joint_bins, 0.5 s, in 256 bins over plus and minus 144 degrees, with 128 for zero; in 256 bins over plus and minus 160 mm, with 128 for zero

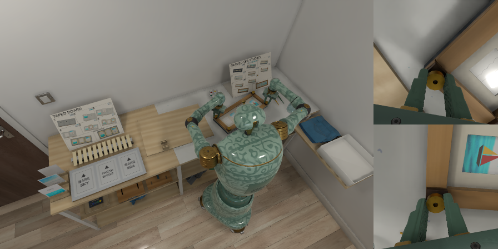R joints 68 75 -54 89 119 -114 107, 477 -509 61, -1 0 -100, 85 53 0, 23. L joints 87 1 -77 77 115 -123 -107, 509 -46 61, 1 1 -100, -69 -73 -1, 23. Torso joints 247. Base. Camera -355 544 1382, 54 -21 -82, -37 -93 -1

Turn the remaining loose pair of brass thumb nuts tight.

128 128 128 128 128 128 135 0 127 128 129 128 128 127 122 0 128 128 128 128
